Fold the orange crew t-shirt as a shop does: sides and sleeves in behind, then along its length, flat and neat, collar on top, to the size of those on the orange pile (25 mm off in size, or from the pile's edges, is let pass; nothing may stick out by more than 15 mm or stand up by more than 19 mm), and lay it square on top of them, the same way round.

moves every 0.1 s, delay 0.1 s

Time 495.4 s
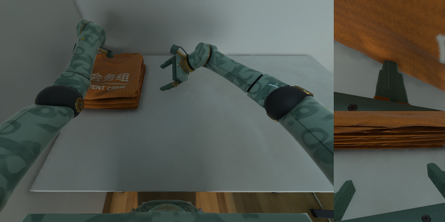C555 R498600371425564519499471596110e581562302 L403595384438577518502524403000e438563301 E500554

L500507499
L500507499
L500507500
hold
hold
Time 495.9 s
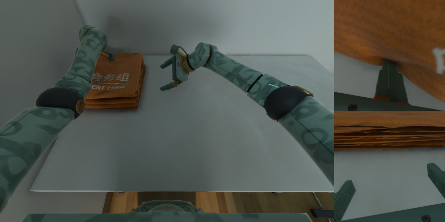C555 R498600371425564519499471596110e581562302 L403599384438577518502524403000e438563301 E500554

hold
L500502499
hold
hold
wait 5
L501496499
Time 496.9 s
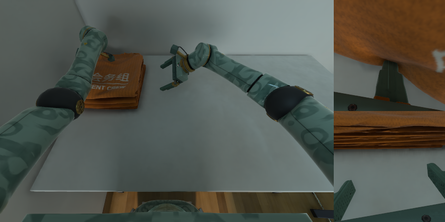C555 R498600371425564519499471596110e581562302 L403599384438576518502524403000e438564301 E500554

L502490499
L502486499
L501484499
L501484499
L501486498499500500510
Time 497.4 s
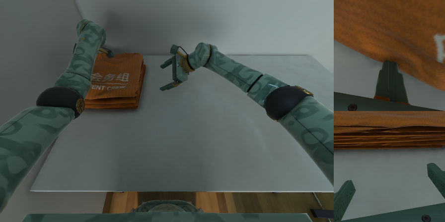C555 R498600371425564519499471596110e581562302 L403592383439577518502524403000e438563302 E500554

L502491490498500500507
L501495482496500499500
L501498477495500499505
L500498476494500499511
L501499476494500499500
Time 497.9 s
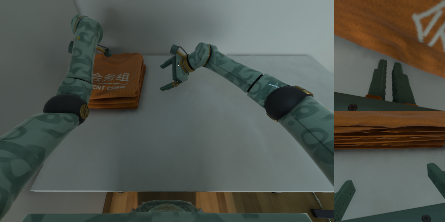C555 R498600371425564519499471596110e581562302 L404590375440579514501518402015e440570299 E500554

L501499476494500498505
L501498476494500498500
L500498476494500499505e505512493
L500499476494499499500e505511493
L500499477495499499500
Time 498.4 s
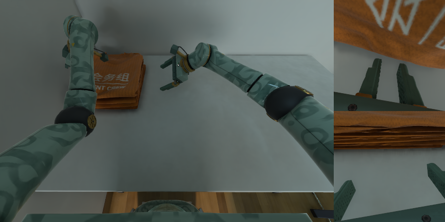C555 R498600371425564519499471596110e581562302 L405589363442581506501508400025e443577295 E500554

L501499485496500499500
hold
hold
hold
L500503499
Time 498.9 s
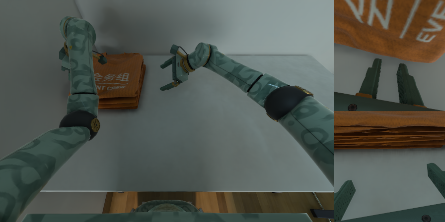C555 R498600371425564519499471596110e581562302 L405589360443582503501505400025e445578294 E500554

L500506500499499500503
L500508500
L500507500499500500500
L500508499
L500508500499500500500
